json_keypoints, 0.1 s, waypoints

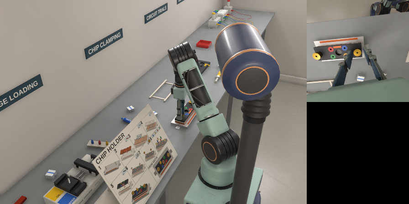R 373 -412 74, -1 0 -100, -18 98 0, 42. Base. Camera -165 788 1011, 43 -72 -55, -87 -49 -4
{"arm": {"points": [374.5, -411.6, 194.2, 378.6, -442.2, 74.2, 367.5, -381.5, 74.2]}, "base": [0.0, 0.0, 0.000]}

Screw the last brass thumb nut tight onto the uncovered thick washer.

{"arm": {"points": [373.9, -412.6, 194.5, 376.0, -432.3, 74.5, 369.0, -393.2, 74.5]}, "base": [0.2, 0.8, 0.000]}
